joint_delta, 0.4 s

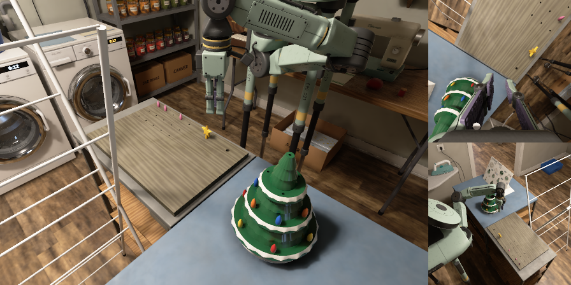R joints -69 111 64 105 -118 -108 14, 630 81 248, 0 1 -100, -86 -51 -1, 24. Torso joints 605. Base. Camera 1077 446 591, -59 -49 -63, -64 77 1

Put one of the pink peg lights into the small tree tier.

R565497510609478564425500 B500500500
